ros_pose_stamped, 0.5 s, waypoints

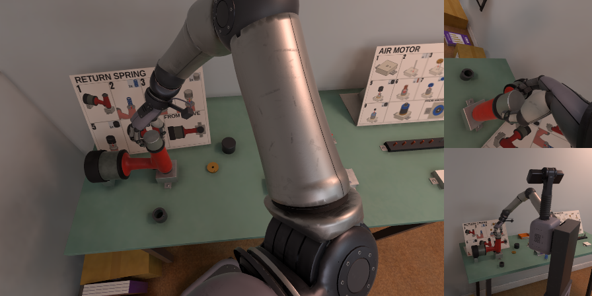R 506 -103 223, 0 0 -100, 16 99 0, 39, tips 15 12 105, 20 64 105, 5 64 105, -8 36 47. Base. Head -37 57. Camera 106 -45 715, 44 -33 -84, -60 -80 0
pose: {position: {x: 0.5055, y: -0.1031, z: 0.2231}, orientation: {x: 0.081, y: 0.997, z: 0.000, w: 0.001}}
gripper: {position: 0.0390}
thumb: {thumb_x: 0.0146, thumb_y: 0.0123, thumb_z: 0.1046}
index: {index_x: 0.0203, index_y: 0.0637, index_z: 0.1050}
middle: {middle_x: 0.0052, middle_y: 0.0642, middle_z: 0.1051}
ring: {ring_x: -0.0084, ring_y: 0.0357, ring_z: 0.0473}
base: {forward: 0.0000, left: 0.0000, turn_left: 0.000}
head: {pan: -0.648, tilt: 0.990}

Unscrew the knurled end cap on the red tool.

pose: {position: {x: 0.5080, y: -0.1046, z: 0.2235}, orientation: {x: -0.350, y: 0.937, z: 0.000, w: 0.000}}
gripper: {position: 0.0384}
thumb: {thumb_x: 0.0145, thumb_y: 0.0112, thumb_z: 0.1045}
index: {index_x: 0.0204, index_y: 0.0645, index_z: 0.1054}
middle: {middle_x: 0.0053, middle_y: 0.0651, middle_z: 0.1052}
ring: {ring_x: -0.0083, ring_y: 0.0358, ring_z: 0.0472}
base: {forward: 0.0001, left: 0.0000, turn_left: 0.000}
head: {pan: -0.646, tilt: 0.989}
